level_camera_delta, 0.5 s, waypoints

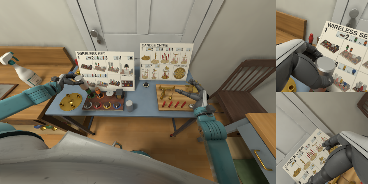R 239 365 315, -59 6 81, 81 6 59, 96, tips 15 -12 123, 21 106 124, 4 106 125. L -366 430 417, 61 60 52, 65 1 -76, 40, tips 15 -20 124, 21 -74 125, 4 -76 125. Base. Camera 626, 0 80 60, 100 0 0

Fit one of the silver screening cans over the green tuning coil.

L504540500500500501485t501479495i499514497m500509498 B500500500
